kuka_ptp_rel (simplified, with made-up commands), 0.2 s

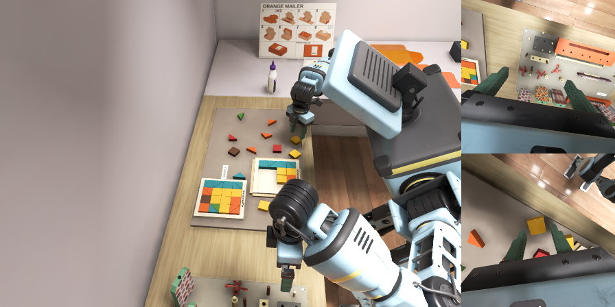R joints 104 70 -75 134 86 -93 20, 378 -292 864, 0 1 -100, -68 73 0, 47. L joints 161 66 -100 93 108 -116 30, 451 435 1124, 0 0 -100, 0 100 0, 110. Torso joints 358. Base. Camera 502 810 1831, 11 -70 -70, -99 -11 -4

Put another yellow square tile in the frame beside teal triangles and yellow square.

R: PTP_REL {A1 -1.49, A2 -0.07, A3 -0.74, A4 -0.67, A5 -1.87, A6 1.26, A7 -0.60}
